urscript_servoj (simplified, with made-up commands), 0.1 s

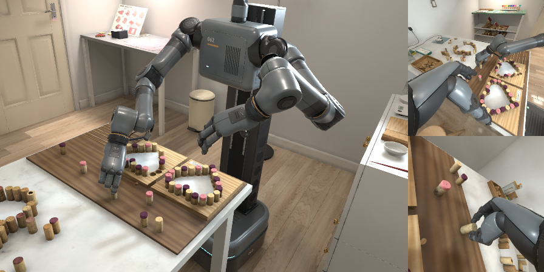R joints 52 13 -55 64 30 -48 6, 699 51 55, 22 -13 -97, 67 74 5, 9, tips 17 28 124, 25 63 125, 6 44 75, -13 40 67. L joints 21 60 8 101 99 -97 3, 512 328 282, -36 -36 -86, -82 57 10, 96, tips 17 13 122, 29 -106 123, 6 -107 125, -18 -107 121. Torso joints 630. Base. Camera 1107 771 675, -67 -58 -47, -68 74 6
right: servoj([0.9032, 0.2289, -0.9513, 1.1198, 0.5322, -0.8373, 0.1134])
right: rq_move(232)
right: set_thumb([0.017, 0.028, 0.124])
right: set_index([0.025, 0.063, 0.125])
right: set_middle([0.006, 0.044, 0.075])
right: set_ring([-0.013, 0.040, 0.067])
left: servoj([0.3739, 1.0431, 0.1428, 1.7678, 1.7332, -1.6853, 0.0454])
left: rq_move(0)
left: set_thumb([0.017, 0.013, 0.122])
left: set_index([0.029, -0.106, 0.123])
left: set_middle([0.006, -0.107, 0.125])
left: set_ring([-0.018, -0.107, 0.121])
set_torso([0.630])
set_base([0.000, 0.000, 0.0000])

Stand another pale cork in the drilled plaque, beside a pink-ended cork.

right: servoj([0.9040, 0.2341, -0.9479, 1.1348, 0.5321, -0.8495, 0.1161])
right: rq_move(255)
right: set_thumb([0.018, 0.036, 0.121])
right: set_index([0.024, 0.054, 0.122])
right: set_middle([0.006, 0.044, 0.072])
right: set_ring([-0.013, 0.040, 0.064])
set_base([0.000, 0.000, 0.0003])
